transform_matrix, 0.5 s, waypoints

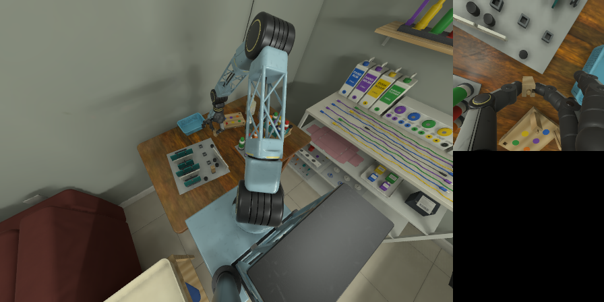R 664 -191 126, 0 16 -99, 94 33 5, 16, tips 0 -21 175, 30 94 176, 0 18 177, -30 94 176. Camera -1 163 948, 47 -32 -82, -56 -83 0
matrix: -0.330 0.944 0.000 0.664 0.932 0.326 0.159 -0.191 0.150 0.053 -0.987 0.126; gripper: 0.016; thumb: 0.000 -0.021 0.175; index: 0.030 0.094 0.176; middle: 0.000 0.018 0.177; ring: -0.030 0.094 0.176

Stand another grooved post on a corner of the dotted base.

matrix: -0.792 0.604 -0.090 0.695 0.591 0.794 0.141 -0.380 0.157 0.059 -0.986 0.122; gripper: 0.001; thumb: 0.000 0.011 0.159; middle: 0.000 -0.028 0.149
